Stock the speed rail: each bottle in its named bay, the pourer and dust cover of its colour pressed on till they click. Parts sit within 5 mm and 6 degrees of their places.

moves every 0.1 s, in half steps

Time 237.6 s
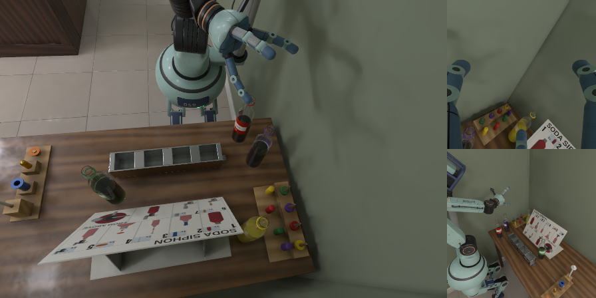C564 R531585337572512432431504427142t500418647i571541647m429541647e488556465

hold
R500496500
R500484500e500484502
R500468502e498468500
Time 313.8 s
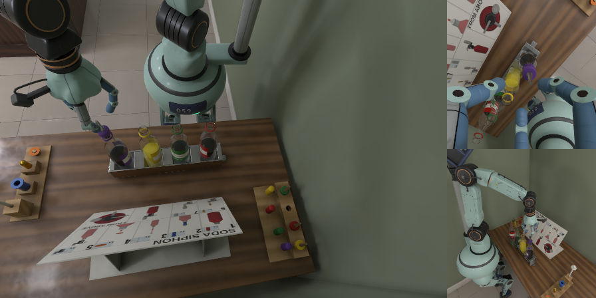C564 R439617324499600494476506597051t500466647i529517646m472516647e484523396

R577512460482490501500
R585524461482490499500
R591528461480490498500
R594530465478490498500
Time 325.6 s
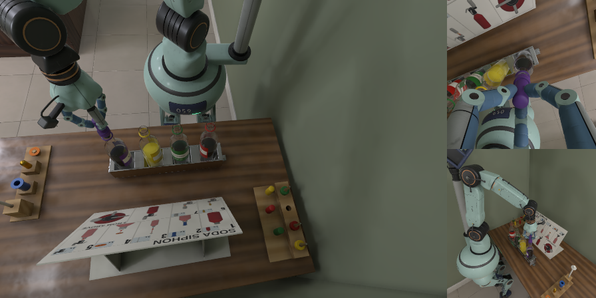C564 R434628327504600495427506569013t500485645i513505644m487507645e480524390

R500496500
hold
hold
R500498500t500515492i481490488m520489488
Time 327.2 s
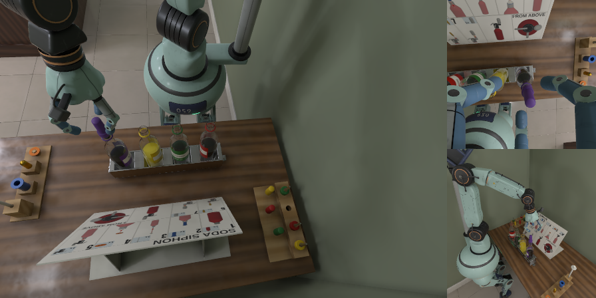C564 R441614316496598481408504539059t500462646i533519646m467519647e485522398

R540504447483470511500
R544506446483470511500
R546508448481470512500
R548508450481470514500
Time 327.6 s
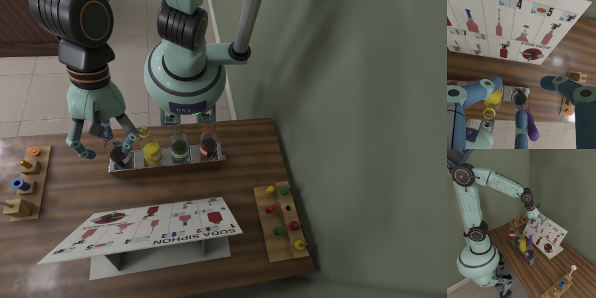C564 R450615304493594467401499517059t500462646i533519646m467519647e485522399

R552508452483470513500
R553506458483470511500
R555504462483468511500
R556502470485468511500
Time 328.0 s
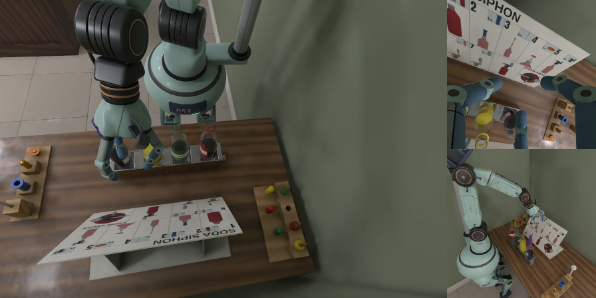C564 R462616294493589454401489494059t500462646i533519646m467519647e484522400

R556502476487468511500
R559500479487468511500
R561498483487468511500
R561496487489466511500
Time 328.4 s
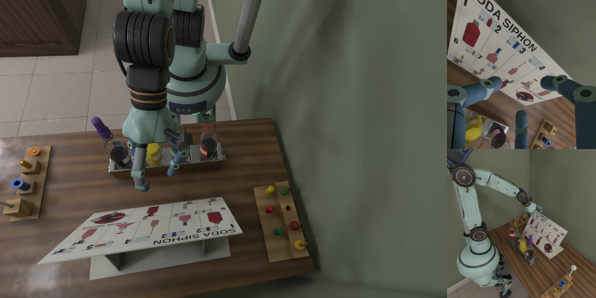C564 R476616290497583445407478472059t500462646i533519646m467519647e483522401

R561496491491466513500
R563496491491466513500
R563496491491468513500
R566498493491466513500
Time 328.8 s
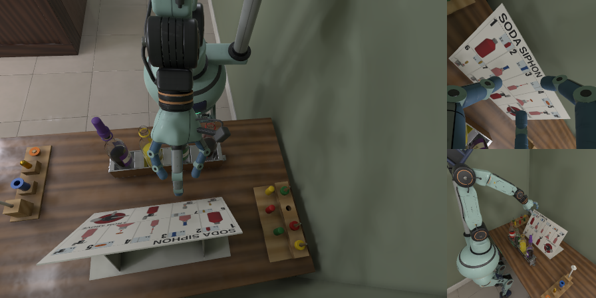C564 R490615288504580439420466451059t500462646i533519646m467519647e482522401

R568498493493466513500
R566500493495466512500
R567502491495466512500
R567502489497466514500
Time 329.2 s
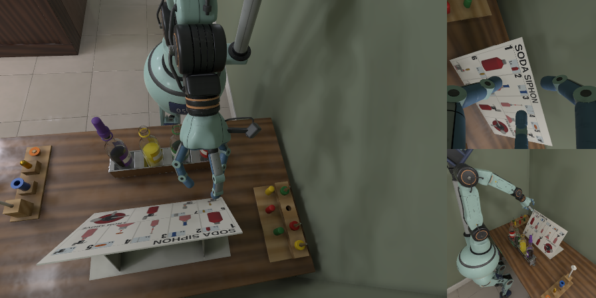C564 R505615286511578438439456434059t500462646i533519646m467519647e482522399

R567504487497466514500
R567510487497466514500
R565512485497466514500
R563514485497466514500
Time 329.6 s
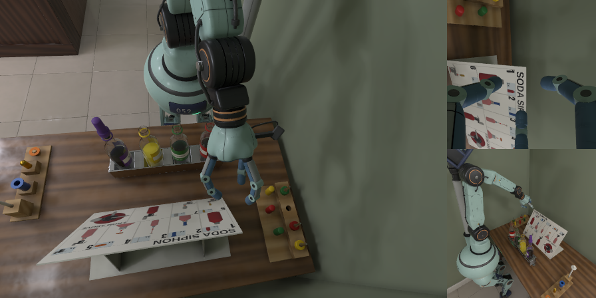C564 R519617282518578441463449422059t500462646i533519646m467519647e483523392

R561516485499468514500
R559520485499468516500
R555526486499466516500
R553530486499466516500
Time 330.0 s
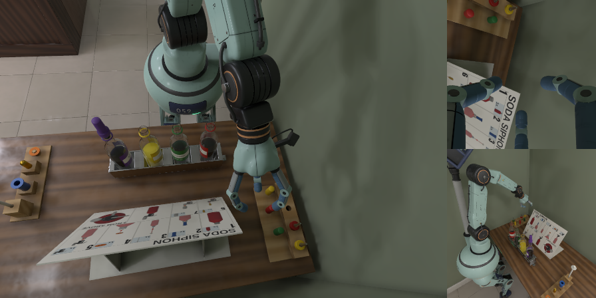C564 R530621280522580445487446417059t500462646i533519646m467519647e487525383

R551534484499466516500
R549536486499468514500
R545540486499468516500
R545542484501468516500
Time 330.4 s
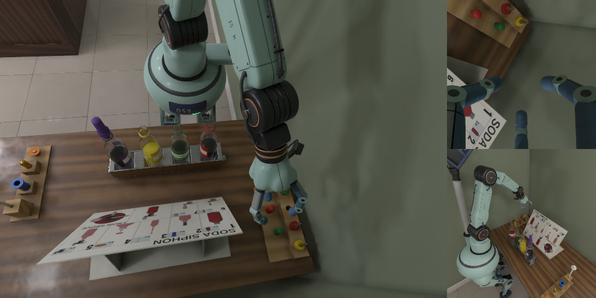C564 R543631276525584451519446418059t500462646i533519646m467519647e493529373

R545544482501468516500
R543546483503466516500
R545546484505466516500
R545546482505468518500
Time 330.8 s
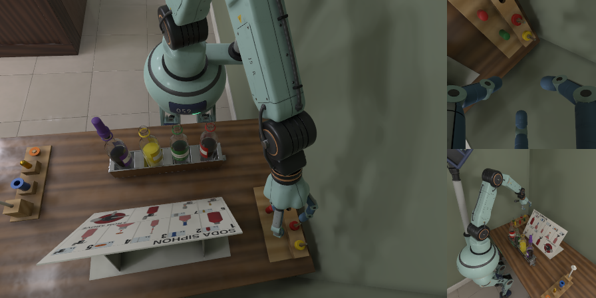C564 R552641273525588460545453424059t500462646i533519646m467519647e500536362

R545546480505468518500
R547546480507468515500
R547544482507468515500
R545544480507468515500
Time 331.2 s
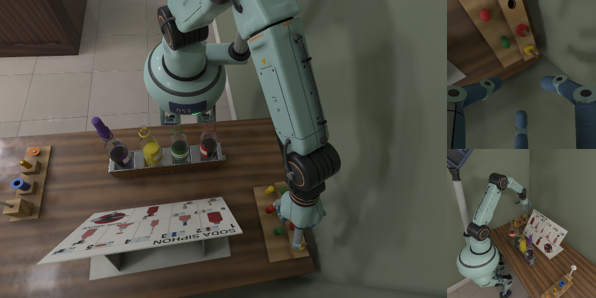C564 R561650269522593470566463434059t500462646i533519646m467519647e509546351

R543544481509470515500
R543542483509470515500
R541542483507468515500
R539542483507468515500
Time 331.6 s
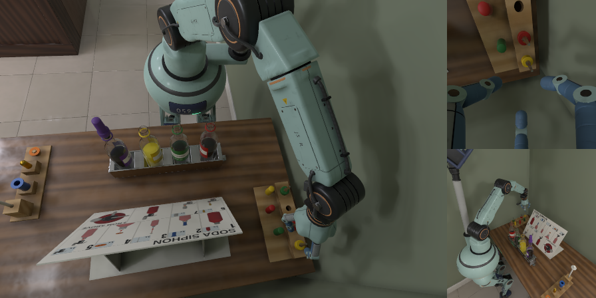C564 R570660265516597481584476451059t500462646i533519646m467519647e517559342

R537544483507468513500
R533544485507466513500
R527542488507468513500
R521536490505472512500
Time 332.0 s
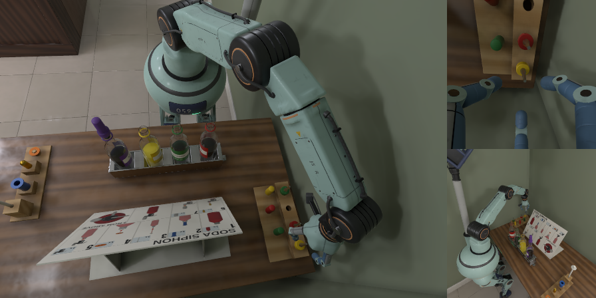C564 R577670263509599491595489472059t500462646i533519646m467519647e526576335

R515530493503476508500
R510520497502484506500
R504512500502490504500
R502506500
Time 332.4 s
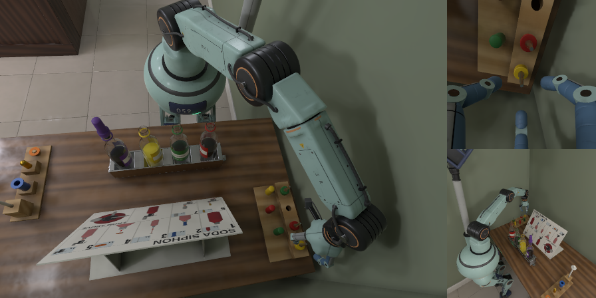C564 R580675262505600494599494486059t500462646i533519646m467519647e529585333

hold
hold
hold
R500510500t500504500i496498500m504498500
R500524500
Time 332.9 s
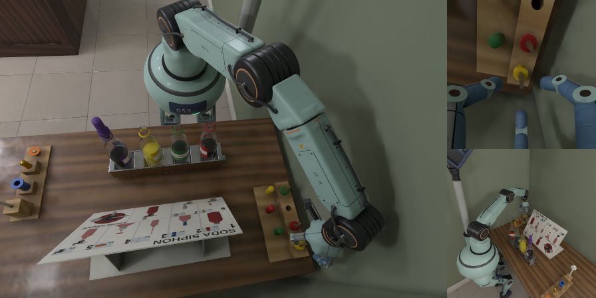C564 R580676262505600494599494486055t500464646i531518646m469518647e529585333

R500542500t500504500i496498500m504498500
R502556500t500504500i496498500m504498500
R502556500t500504500i496498500m504498500
R500548500t500504500i496498500m504498500
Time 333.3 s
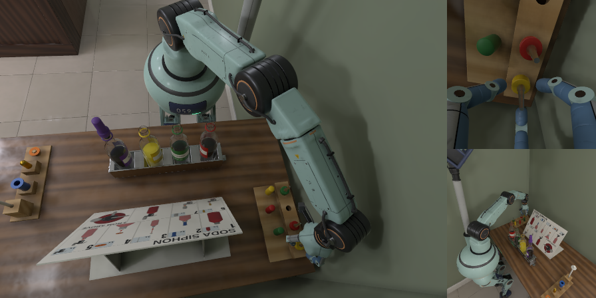C564 R580686262505600494599494486046t500469646i527516646m473516647e530591332

R500536500t500504500i496498500m504498500
R500526500t500504500i496498500m504498500
R500512500t500504500i496498500m504497500
R500504500t500504500i496498500m504497500
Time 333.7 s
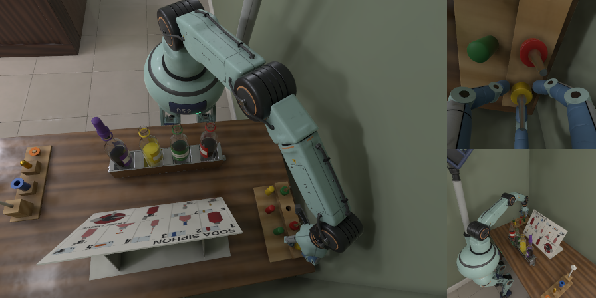C564 R580692262505600494599494486036t500474646i522513646m478513647e531595331

Rt500499500i496498500m504497500
Ri496497500m504498500
Ri496497500m504498500
Ri496497500m504498500
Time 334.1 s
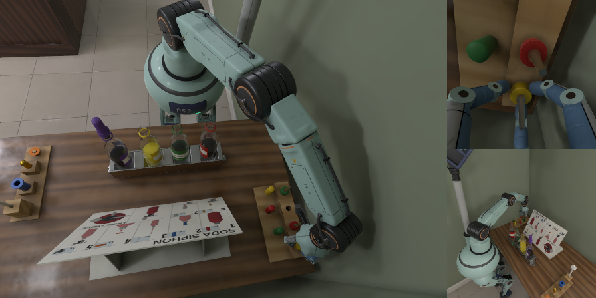C564 R580692262505600494599494486030t500473646i518510647m482510647e531595331

Rt500502499i497498498m504498498
Rt500508497i490495494m511494494
Rt500514495i483491490m517491490
Rt500514495i482491490m518490490
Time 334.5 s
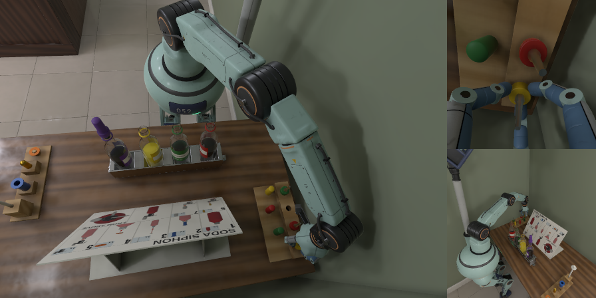C564 R580692262505600494599494486024t500477645i517509645m484508646e531595331

Rt500511496
Rt500510496
hold
Rm518491490
R500496500
R500488500
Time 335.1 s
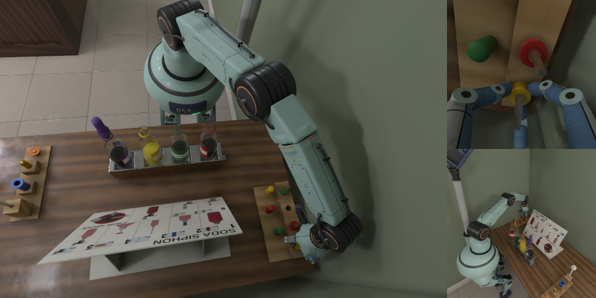C564 R580692262505600494599494486024t500478645i517509645m484508645e531595331

R500474500
R498458500496498498500
R492446503490496495500
R481436510481494491500
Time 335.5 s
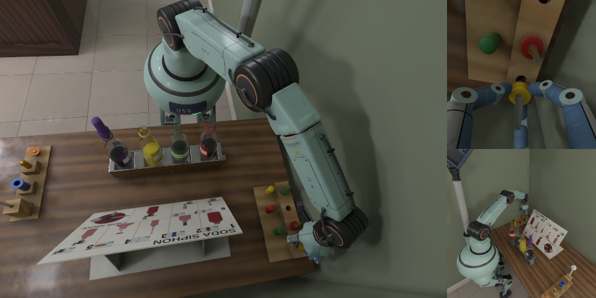C564 R580685262506599492599493487024t500478645i517509645m484508645e529586333

R463426519475492490500
R446424528471490488500
R432426533471490490500
R425428538475490492500
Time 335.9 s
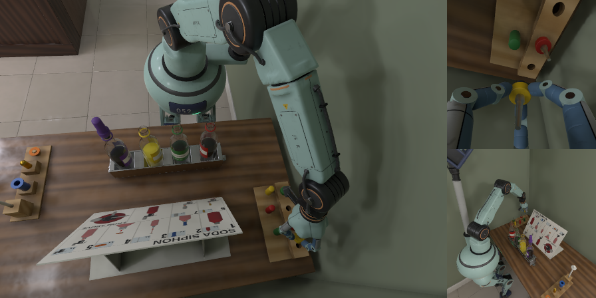C564 R569667266517594470598482497024t500478645i517509645m484508645e518558344

R423434538482490495500
R423436538486492499500
R421436540488494501500
R421438542490492503500
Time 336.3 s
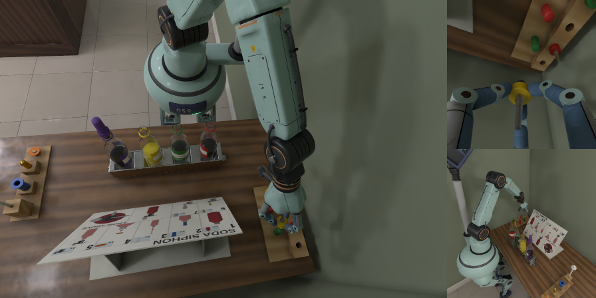C564 R552652275521589459598479506024t500478645i517509645m484508645e504540358

R421442542492492505500
R417446543492494507500i482492491m518492490
R415450543492494507500
R413456547495494508500
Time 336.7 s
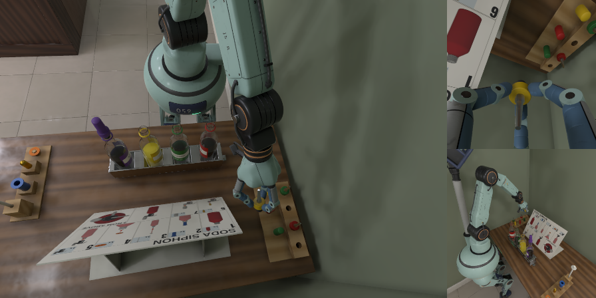C564 R534639284521586454598483513024t500478645i517509645m484509645e492529373

R414460549495496510500
R412466549497496510500
R410472549499494512500
R408476551501494512500
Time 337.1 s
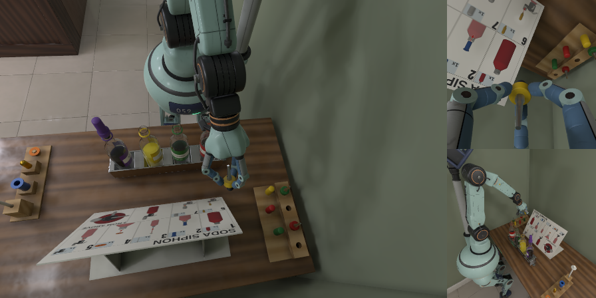C564 R514631295517586452598491518024t500478645i517509645m484509645e484523391

R410480553503496512500
R410484555507496511500
R410488553511494511500
R408490553515492513500
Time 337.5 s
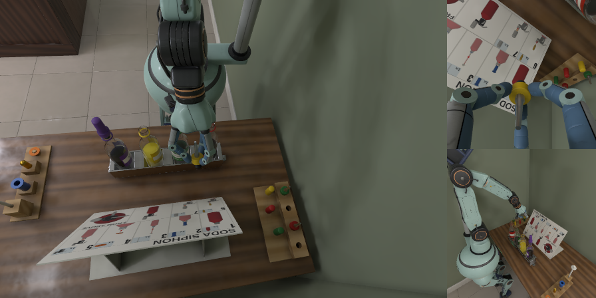C564 R494628308512589456598498522023t500478645i517509645m484509645e482522407

R408492555519492511500
R408492555523492508500i481493491
R410494553527490508500
R412498549533488507500
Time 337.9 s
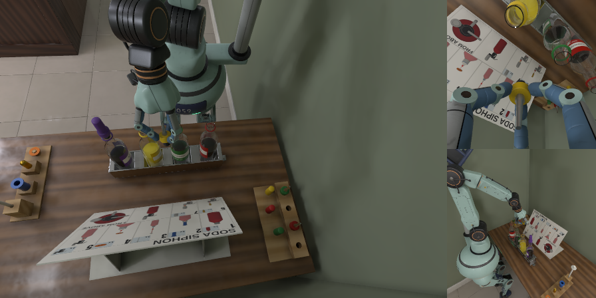C564 R474626321509595470596500529023t500478645i517509645m484509645e487522412

R419500544535488505500
R437502535530490504500
R454504524526492504500
R471504514518494503500
